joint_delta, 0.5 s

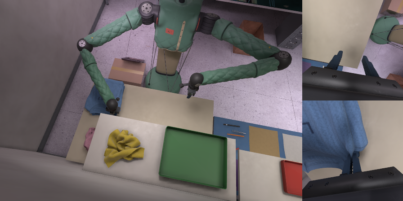R joints 71 56 -92 95 -108 77 -137, 776 -400 55, 1 -11 -99, 0 99 -11, 4. L joints 111 51 -113 129 -84 77 -14, 591 184 322, 0 0 -100, -100 -2 0, 60. Torso joints 738. Camera 1159 -45 1434, -38 -3 -93, -18 98 4

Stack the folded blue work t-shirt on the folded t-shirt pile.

R507505505513506510503496 L501501500502500500501500
